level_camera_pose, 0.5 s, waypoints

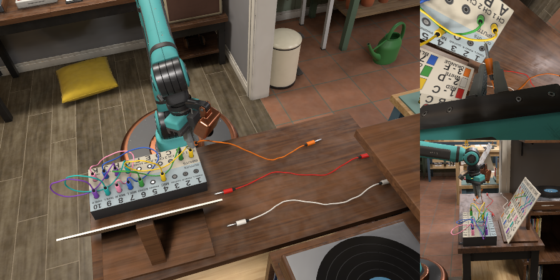R -92 765 687, 17 98 -10, 53 0 85, 12. Camera 1726, -4 74 67, 100 6 0
R477691422517598490553500585012

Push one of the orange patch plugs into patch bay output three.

R466691417531583454583500556000
